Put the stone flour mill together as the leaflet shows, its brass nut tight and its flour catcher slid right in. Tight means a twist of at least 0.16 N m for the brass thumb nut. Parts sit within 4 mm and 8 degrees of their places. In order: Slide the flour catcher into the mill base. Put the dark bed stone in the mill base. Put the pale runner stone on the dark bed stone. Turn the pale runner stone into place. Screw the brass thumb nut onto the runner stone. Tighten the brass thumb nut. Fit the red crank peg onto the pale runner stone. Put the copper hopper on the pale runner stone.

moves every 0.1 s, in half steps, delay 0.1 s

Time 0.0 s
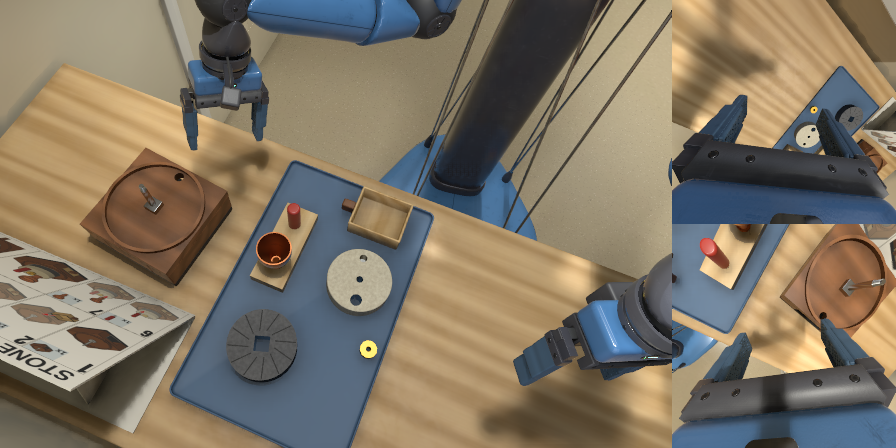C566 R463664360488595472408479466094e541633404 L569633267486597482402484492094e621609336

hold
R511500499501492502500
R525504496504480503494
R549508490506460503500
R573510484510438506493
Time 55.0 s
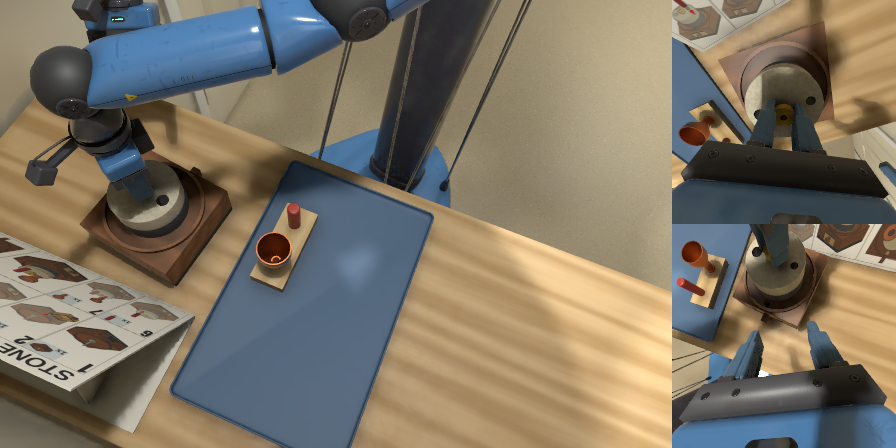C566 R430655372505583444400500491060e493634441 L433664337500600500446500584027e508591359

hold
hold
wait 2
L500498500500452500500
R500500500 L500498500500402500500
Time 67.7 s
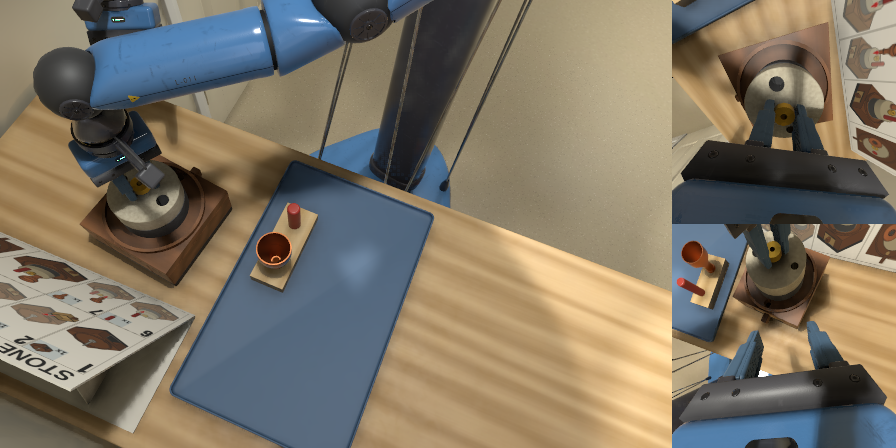C566 R430655372505583444400500491060e493634441 L433664337500600500413500450027e509591359

L498500501500614500500
L500500500500614500500
L500500500500614500500
L500500500500614500500
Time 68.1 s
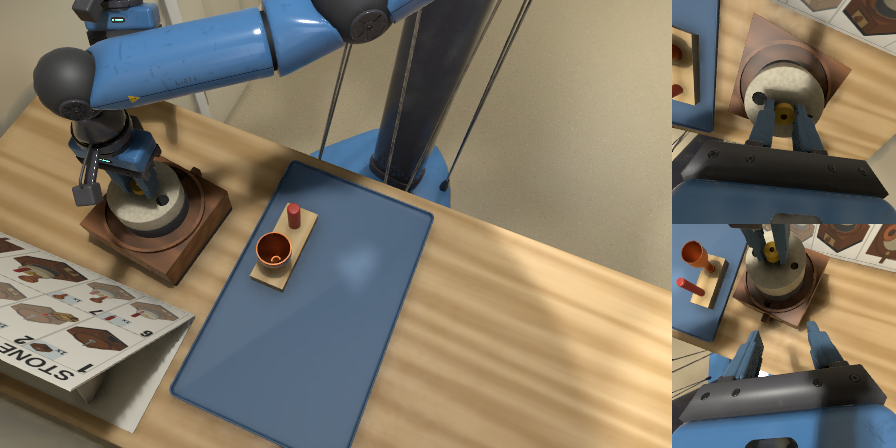C566 R430655372505583444400500491060e493634441 L433664337500600500406500535027e509592359

L500500500500608500514
L500500500500570500509
L500500500500528500500
hold
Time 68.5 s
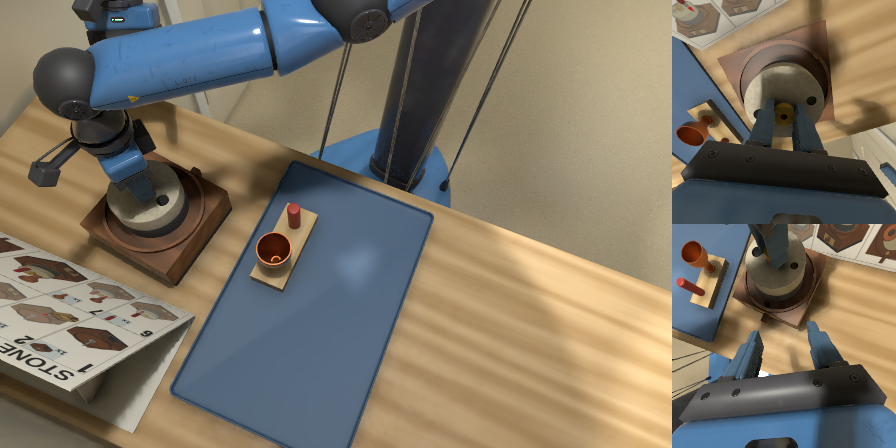C566 R430655372505583444400500491060e493634441 L433664337500600500446500584031e509592359

hold
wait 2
L500498500500452500500
L500498500500402500500
L500500500500386500500
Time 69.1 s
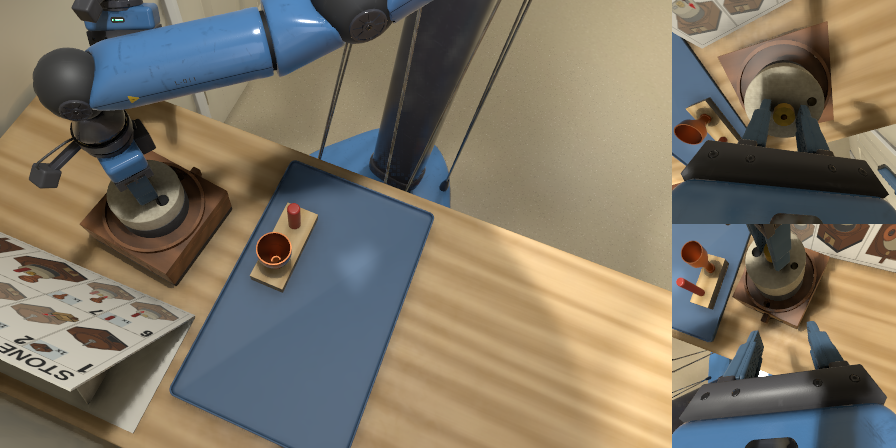C566 R430655372505583444400500491060e493634441 L433664337500600500434500575036e509592359

L500500500500386500500
L500500500500386500500
L501498502500386500500
L501498502500386500500
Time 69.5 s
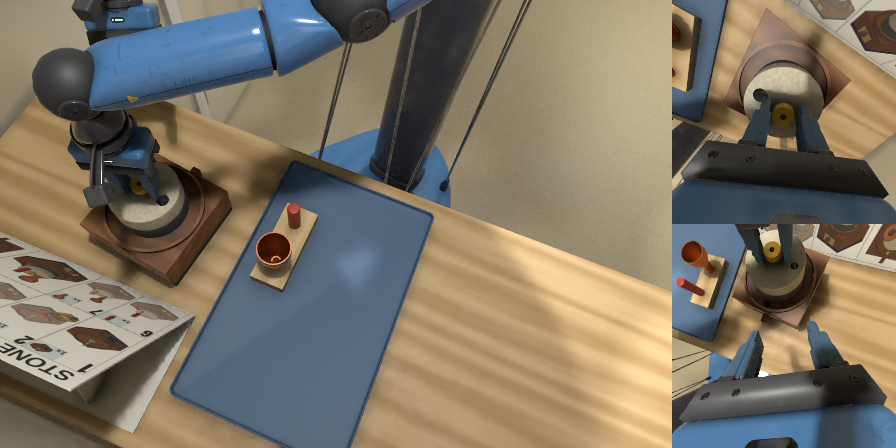C566 R430655372505583444400500491060e493634441 L433664337500600500400500498036e509591359

L500500500500386500500
L500500500500386500500
L500500500500386500500
L502500499500386500500
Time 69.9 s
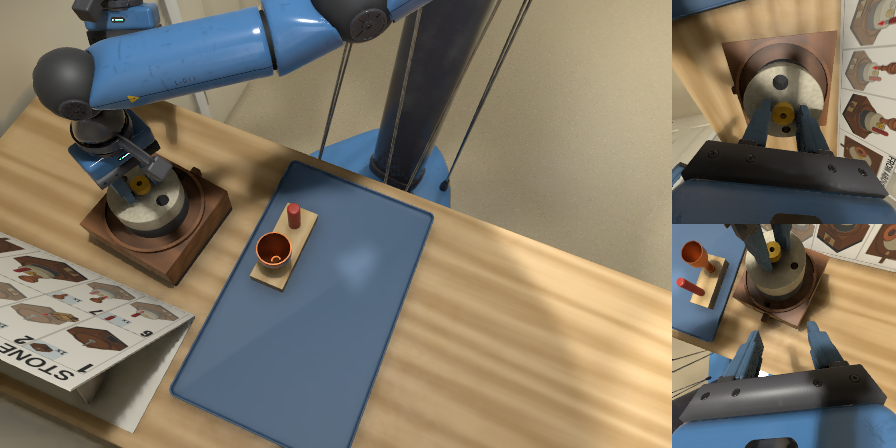C566 R430655372505583444400500491060e493634441 L433664337500600500438500421036e509592359

L502498499500386500500
L500498500500386500500
L501500502500386500500
L501500502500386500500
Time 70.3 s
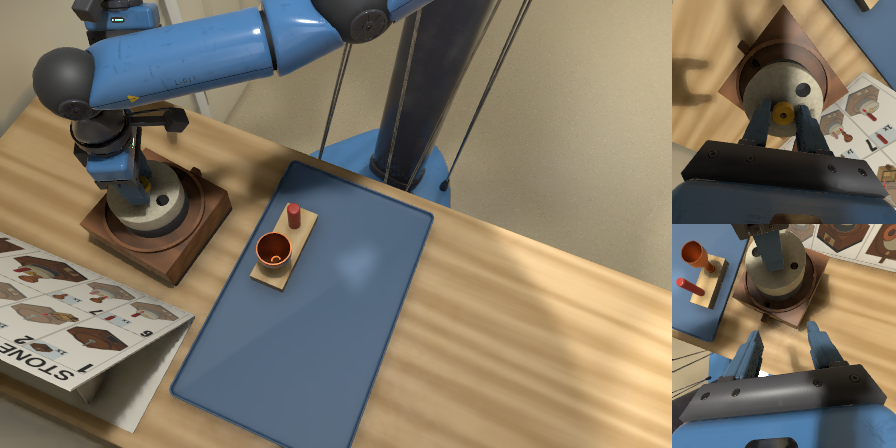C566 R430655372505583444400500491060e493634441 L433664337500600500521500402036e509591359

L500500500500386500500
L500498500500384500500
L500500500500386500500
L500500500500386500500
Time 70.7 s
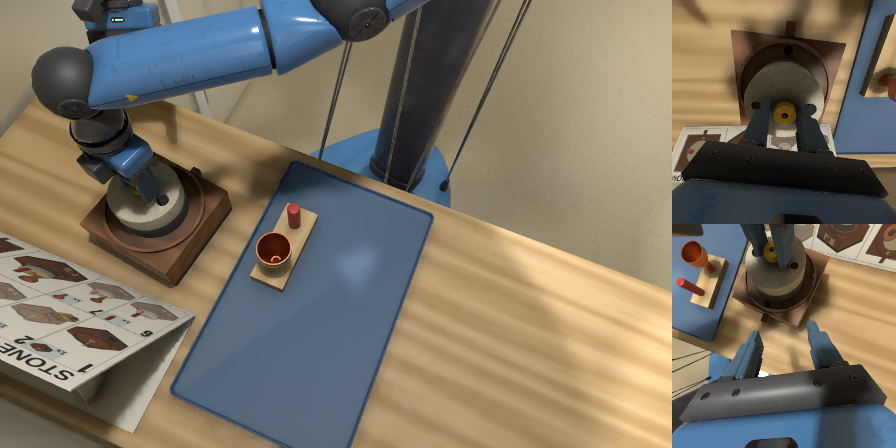C566 R430655372505583444400500491060e493634441 L433664337500600500589499454036e508591359

L500498500501386502500
L502500499498386501500
L503500501500386500500
L498498501501386502500
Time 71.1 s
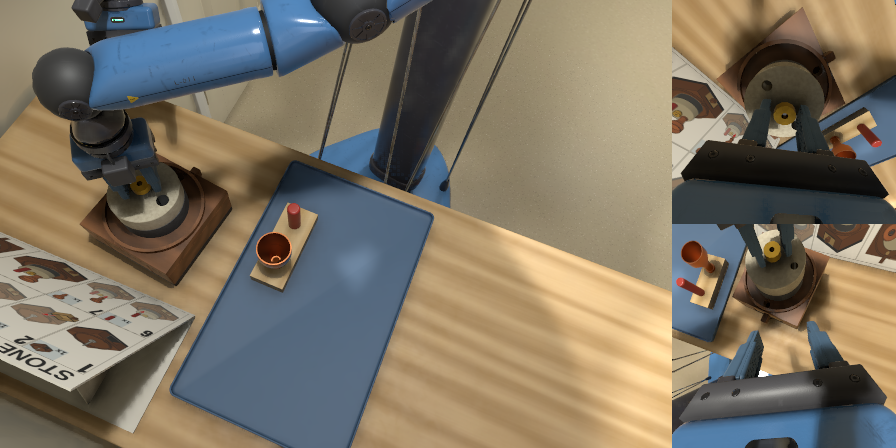C566 R430655372505583444400500491060e493634441 L433664337500600500592500540036e509591359

L500500500500386500500
L500500500500386500500
L500500500500392500484
L500500500500430500500
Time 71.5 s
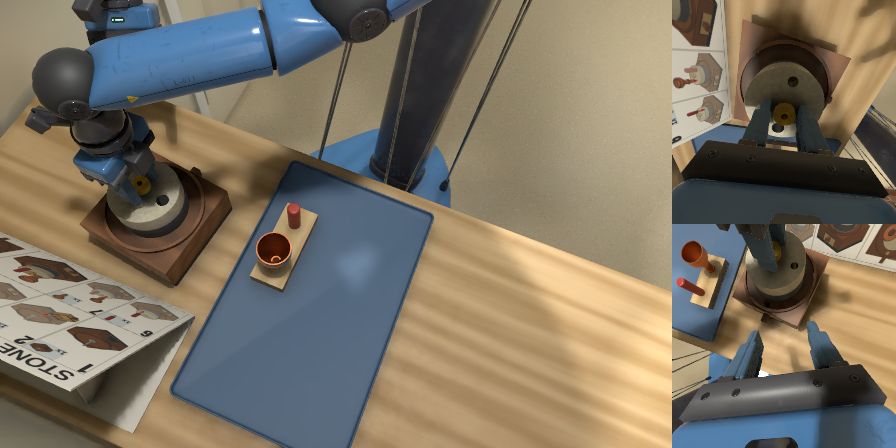C566 R430655372505583444400500491060e493634441 L433664337500600500528500596036e509591359

L500498500500472500500
hold
hold
hold
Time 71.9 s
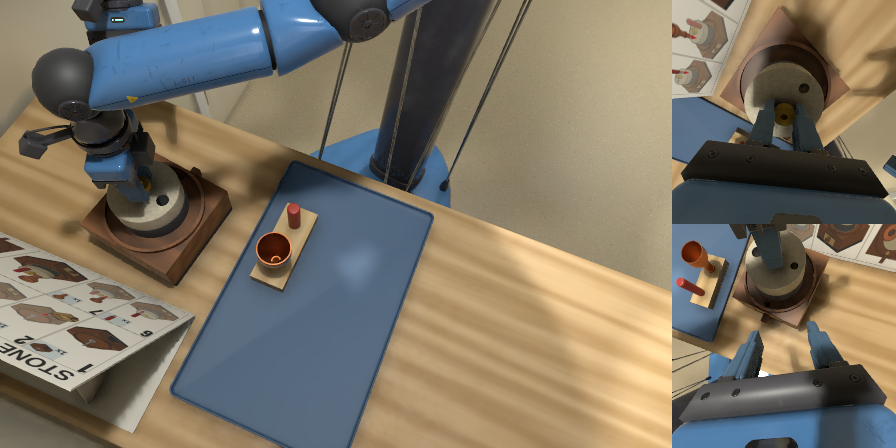C566 R430655372505583444400500491060e493634441 L433664337500600500496500600026e509591359

hold
L500500500498500501493
L500500500498500501504
hold
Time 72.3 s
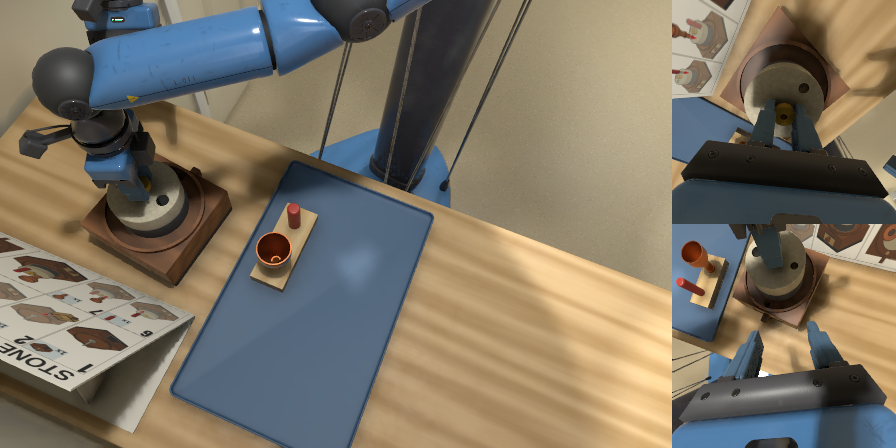C566 R430655372505583444400500491060e493634441 L433664337500600500496500600025e509592359

hold
L500500500500548500500
L500500500500598500500
L502500499500614500500
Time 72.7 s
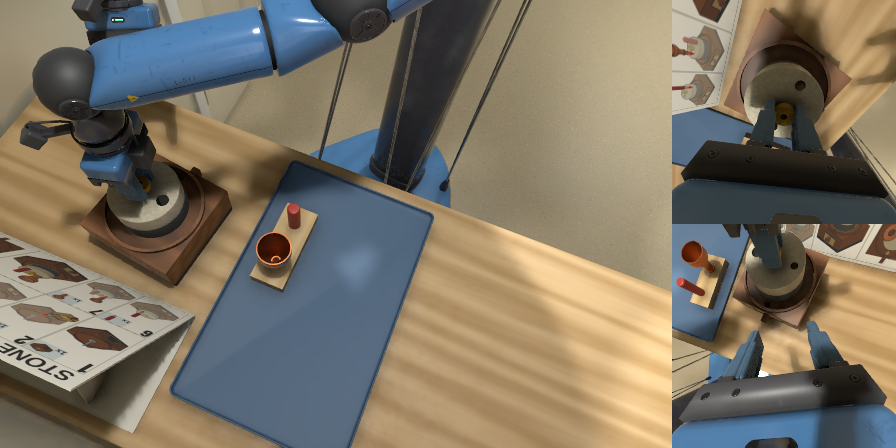C566 R430655372505583444400500491060e493634441 L433664337500600500522500598025e509591359

L502500499500614500500
L501500497500614500500
L499500498500614500500
L499500498500614500500
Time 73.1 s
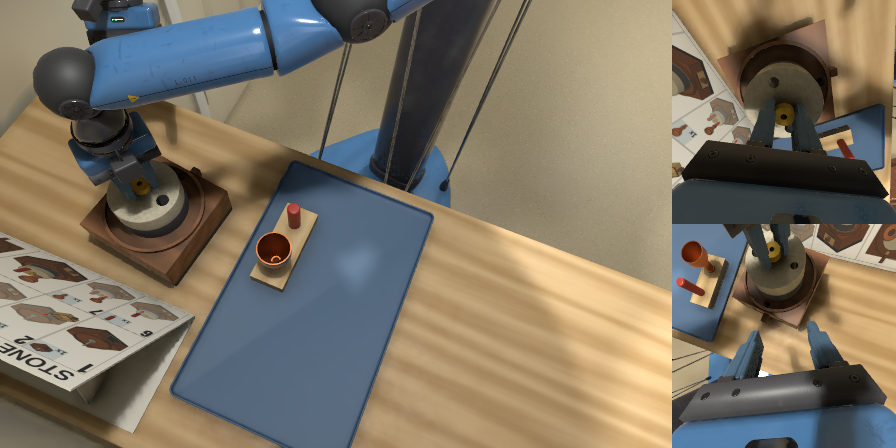C566 R430655372505583444400500491060e493634441 L433664337500600500589500545025e509592359

L499500498500614500500
L499500498500614500500
L499500498500616500500
L499500498500616500500
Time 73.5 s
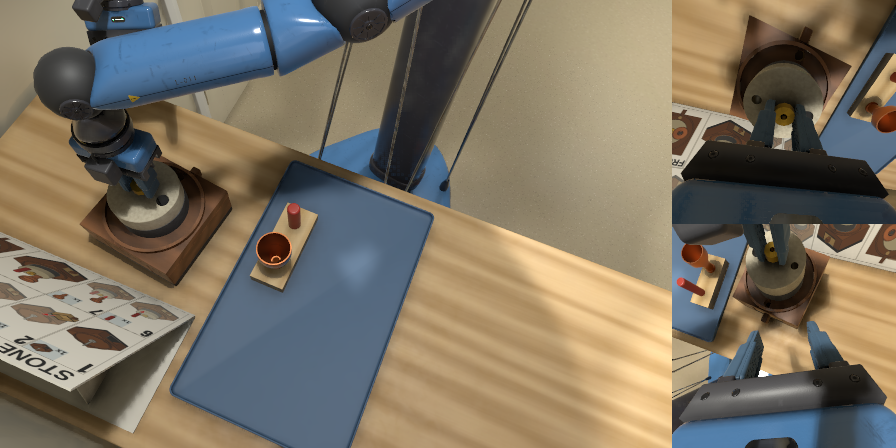C566 R430655372505583444400500491060e493634441 L433664337500600500587500450025e509592359

L499500498500614500500
L499500498500614500500
L497500499500614500500
L497500499500614500500
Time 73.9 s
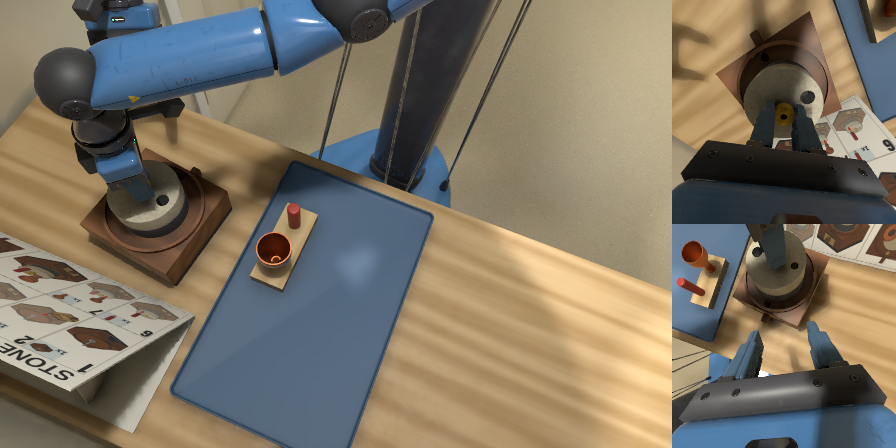C566 R430655372505583444400500491060e493634441 L434664337500600500527500404025e509592359

L497500499500614500500
L497500499500614500500
L497500499500614500500
L497500499500614500500
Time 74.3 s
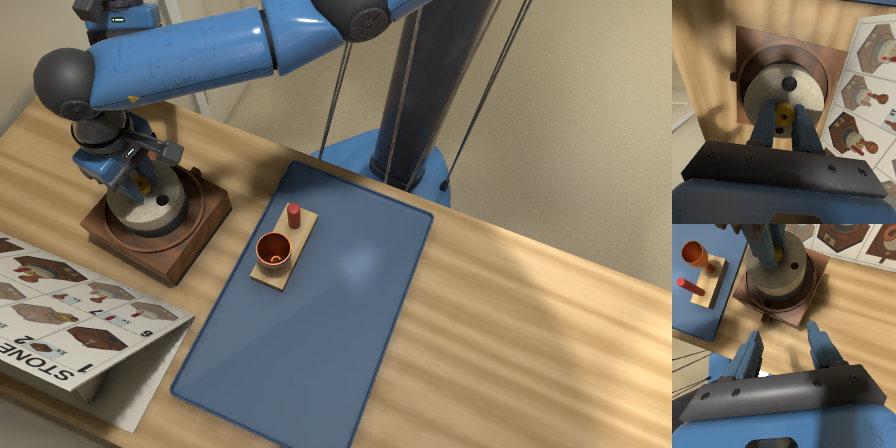C566 R430655372505583444400500491060e493634441 L434664337500600500443500418025e509591359

L498500501500614500500
L498500501500616500500
L498500501500616500500
L498500501500614500500
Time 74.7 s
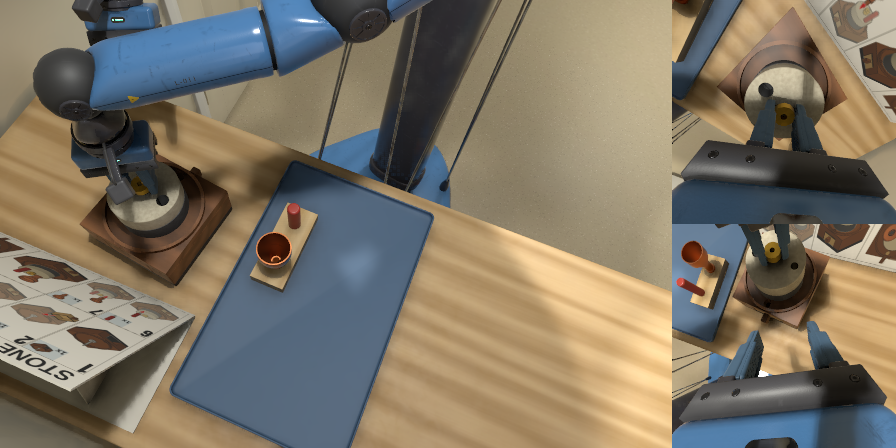C566 R430655372505583444400500491060e493634441 L433665337500600500400500492025e509591359

L498500501500614500500
L500500500500614500500
L500500500500606500514
L500500500500568500511
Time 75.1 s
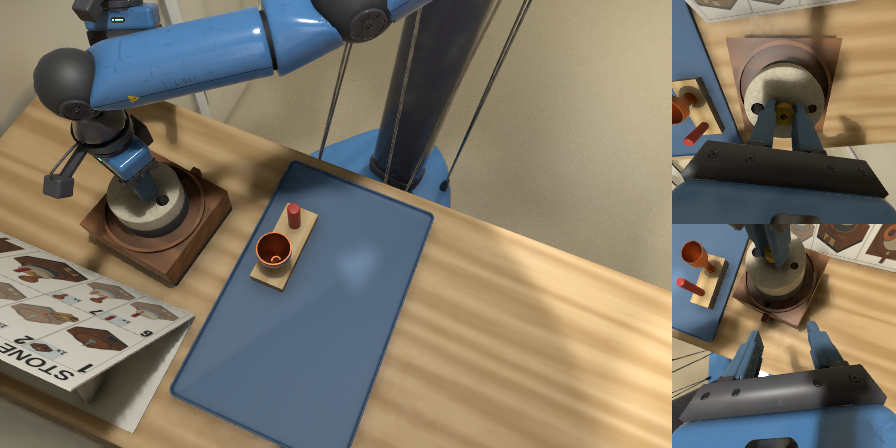C566 R430655372505583444400500491060e493634441 L433665337500600500429500571025e509591359

L500500500500528500500
L500500500500508500500
hold
hold
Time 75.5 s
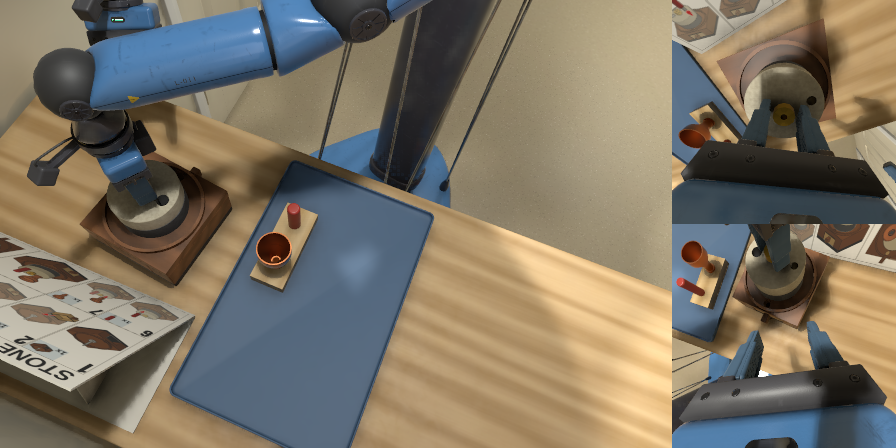C566 R430655372505583444400500491060e493634441 L433665337500600500447500585036e509591359

hold
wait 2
L500498500500454500500
L500500500500408500500
L500500500500394500500
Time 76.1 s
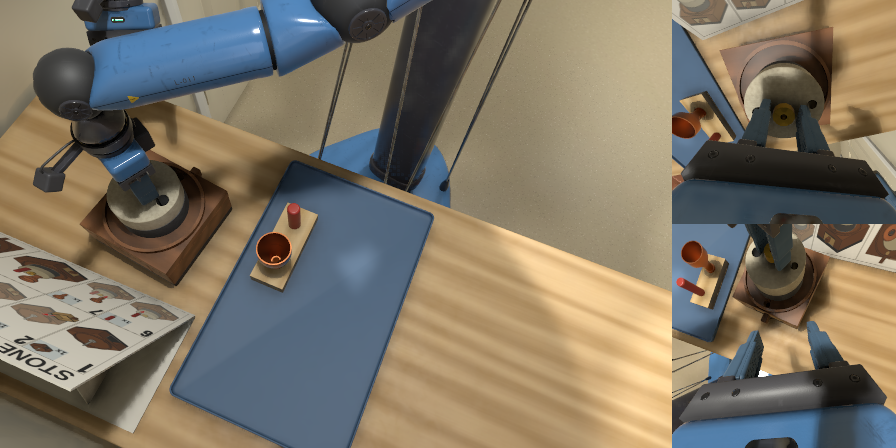C566 R430655372505583444400500491060e493634441 L433665337500600500421500561036e509591359

L501500502500392500500
L501498502500392500500
L503500501500392500500
L502500499500392500500
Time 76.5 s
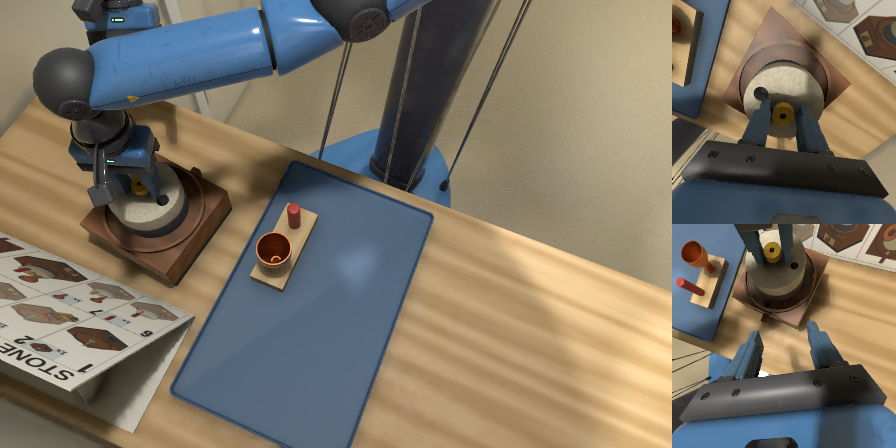C566 R430655372505583444400500491060e493634441 L433665337500600500400500493036e509591359

L500500500500392500500
L498498501500392500500
L500498500500392500500
L500500500500392500500
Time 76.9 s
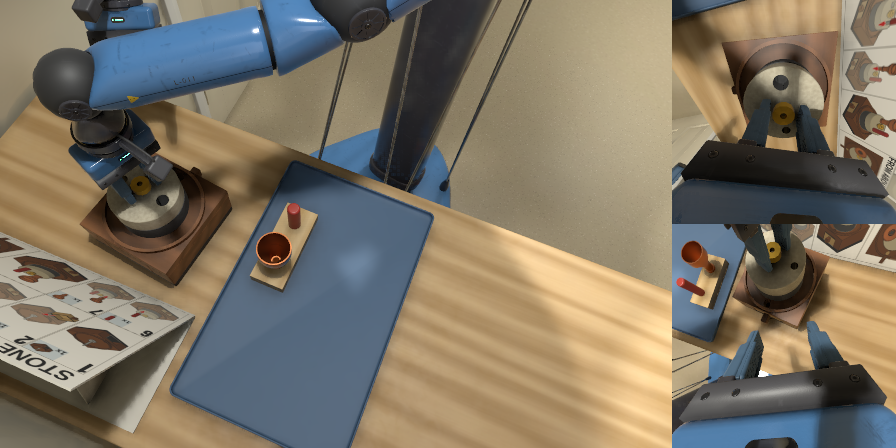C566 R430655372505583444400500491060e493634441 L433665337500600500438500422036e509591359

L502500499500392500500
L500498500500394500500
L501500502500394500500
L500500500500392500500
